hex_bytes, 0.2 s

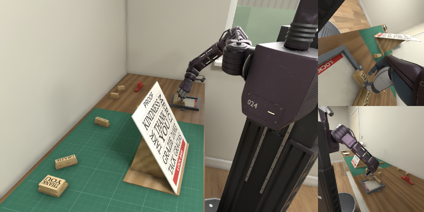R 161 514 1028, -36 93 3, -18 -4 -98, 11, tips 13 23 104, 13 56 106, 5 37 61, -8 34 55, -18 34 49. Base. Camera 1363, 3 48 88, 100 -7 0

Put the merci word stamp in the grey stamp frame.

7C888279682183B8548797FF6CF8008099338028008008008008008007FA7F380A800800800
